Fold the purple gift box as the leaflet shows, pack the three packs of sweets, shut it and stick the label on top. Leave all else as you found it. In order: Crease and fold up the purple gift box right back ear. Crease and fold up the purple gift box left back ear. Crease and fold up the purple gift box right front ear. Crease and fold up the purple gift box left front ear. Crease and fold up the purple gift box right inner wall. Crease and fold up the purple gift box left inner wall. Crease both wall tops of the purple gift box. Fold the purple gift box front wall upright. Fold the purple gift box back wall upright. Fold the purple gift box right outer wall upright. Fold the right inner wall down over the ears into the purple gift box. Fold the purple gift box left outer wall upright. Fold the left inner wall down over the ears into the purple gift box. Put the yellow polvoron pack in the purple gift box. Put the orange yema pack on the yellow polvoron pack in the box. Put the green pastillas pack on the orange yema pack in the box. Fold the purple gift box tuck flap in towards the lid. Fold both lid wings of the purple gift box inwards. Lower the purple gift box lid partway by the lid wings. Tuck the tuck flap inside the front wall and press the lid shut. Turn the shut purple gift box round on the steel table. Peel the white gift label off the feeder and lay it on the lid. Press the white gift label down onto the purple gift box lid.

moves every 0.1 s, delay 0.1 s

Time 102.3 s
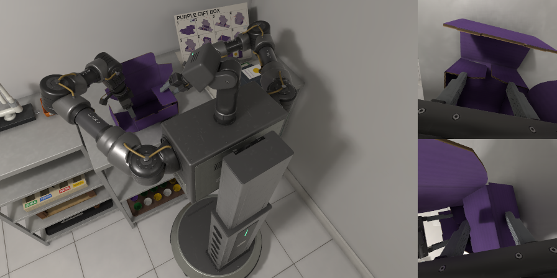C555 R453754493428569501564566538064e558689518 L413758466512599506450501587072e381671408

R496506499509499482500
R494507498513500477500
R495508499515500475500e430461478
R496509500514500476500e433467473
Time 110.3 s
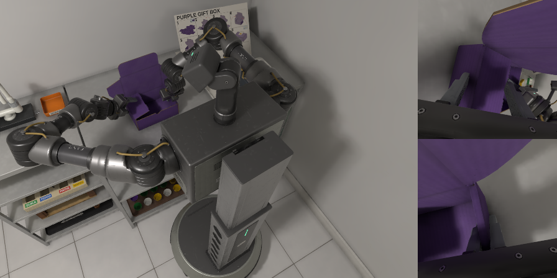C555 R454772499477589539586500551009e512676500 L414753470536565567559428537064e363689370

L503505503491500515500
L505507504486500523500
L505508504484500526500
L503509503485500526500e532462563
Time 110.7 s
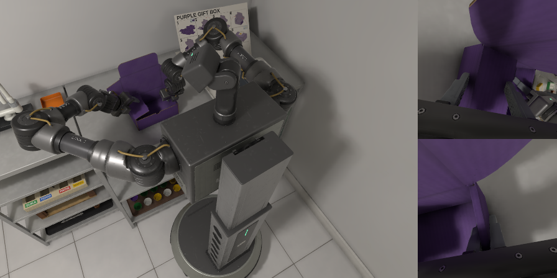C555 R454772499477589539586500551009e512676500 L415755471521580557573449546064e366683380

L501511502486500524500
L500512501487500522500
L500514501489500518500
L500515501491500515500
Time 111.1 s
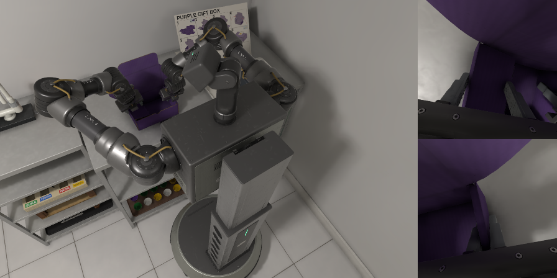C555 R454772499477589539586500551009e512676500 L416759472494591540584483552064e379670403

L500515501493500512500
L496515501497500509482
L490516503502500506500
L486516505506500505476
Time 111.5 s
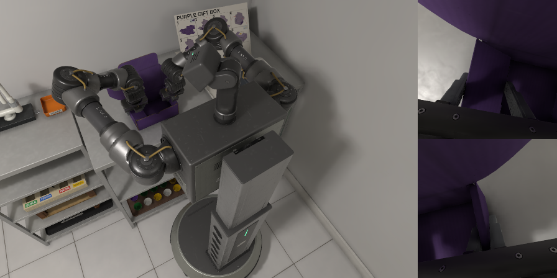C555 R454772499477589539586500551009e512676500 L416765472480592534585499553064e388670416

L486515507507500505500
L489511506506500504484
L493506503
R499504502 L493503500501500501465
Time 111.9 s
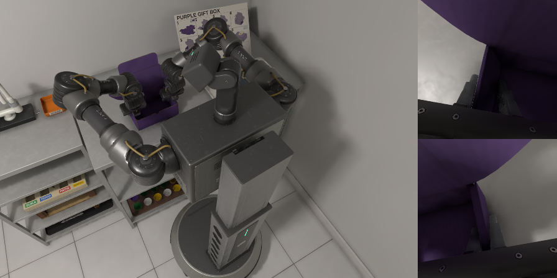C555 R454772499477589539586500551009e512676500 L412770474475588541585500553035e387675416

L490503497
L492504498501500499500
L496503500502500498500
L498502501502499498500
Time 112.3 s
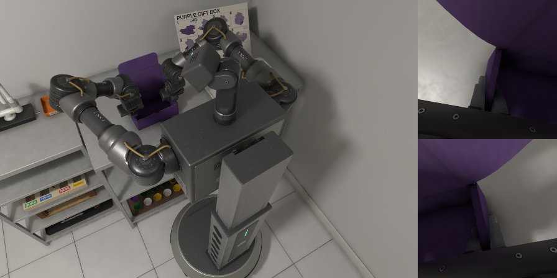C555 R454772499477589539586500551009e512676500 L409770473476588541585499552009e385675413

hold
hold
hold
L497503500498500504508
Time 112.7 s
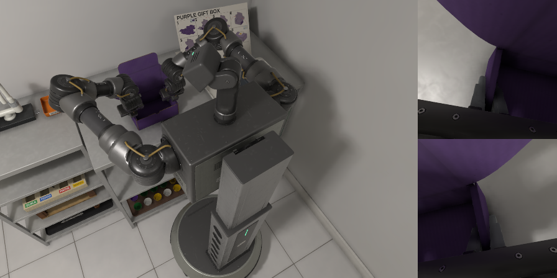C555 R454772499477589539586500551009e512676500 L409770473475588541585499553008e384676413

L495504499494500511500e523494523
L494507499492499514500e532495531
L493510499491499516508
L495513499494498511508
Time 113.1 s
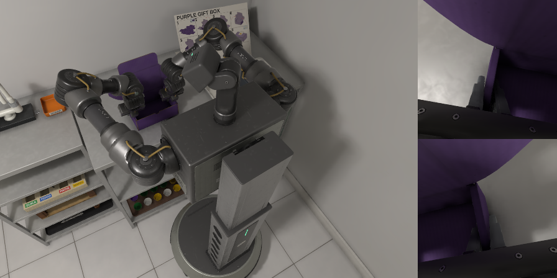C555 R454772499477590538586500551009e512676500 L408770472468587537585510551013e389674418

L495516499496498508508
R500504502 L496519500497498506508
L496521500498498504508
L497521500499499503508
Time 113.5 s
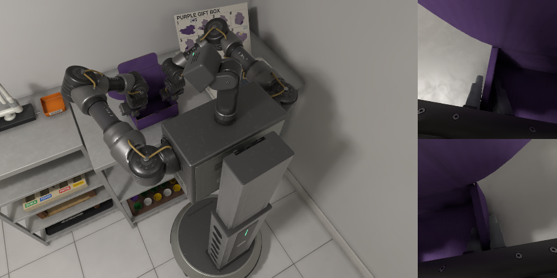C555 R454772499477590538586501551009e512677500 L408771472463587533584516551018e393674422

L497521501500499503508
R499504503 L496519501500499504500
L496518501501499504508
hold
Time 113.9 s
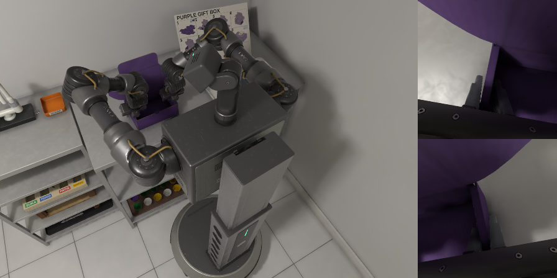C555 R454772499477590538586501550009e512677500 L408772472464588531585517551019e393675422

hold
R498504503
hold
hold
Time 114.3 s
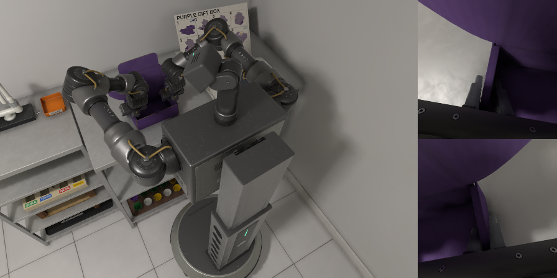C555 R454772499477589538586500550009e512677500 L408772472464588531585517551019e393675422

hold
hold
R496489505504498502527 L496511502503499504515
R495473505504497502534 L496506502504499502517
R500452501501497501500 L497498502506499500500
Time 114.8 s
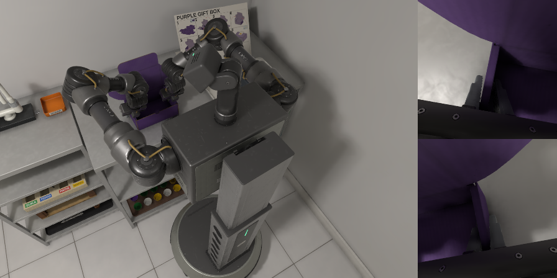C555 R454771499477590538586500551010e512676500 L408772472464588531585517550020e393675422

R512446494497498498521 L498489503508499497500
R530455497495499497500 L500478503509499493500
R548472503495498497500e546472515 L502466502508500489497
R560489511496497498500 L503456497504501485500
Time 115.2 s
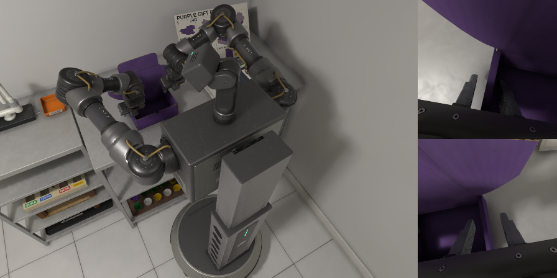C555 R458752499477591536585500553046e520661502 L407768472469588537585508553036e389672417

R564499517497495498507 L501451491499503481500
R563504522495491496500 L496450485495504479497e471475446
R561503525494486495507 L490451481494504477500e474479444
R559503528492483494500 L485453478494504477497
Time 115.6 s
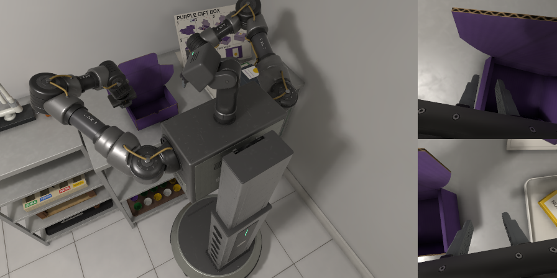C555 R483750506478593529580500560053e545658511 L407749469492592538585487550030e378662398

R558504529492481493505 L482455476495505478500
R558507530493481492500e561509499 L481454475495505478497
R556510529494483492503e550507496 L480457475495504478500
R547509524495486494500 L483464479495503481497
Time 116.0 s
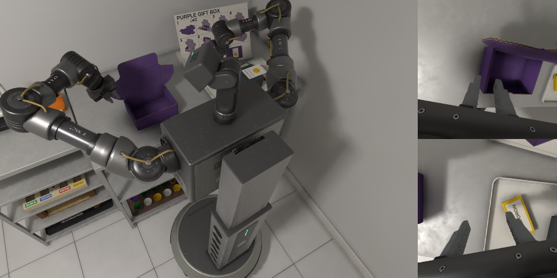C555 R507751518482597514562500578065e575662514 L401730460523592532581464547024e370658377

R536508519496489495500 L487472484496503486500
R520505511 L493484491498502492497
R507502504
L499501499499500499497
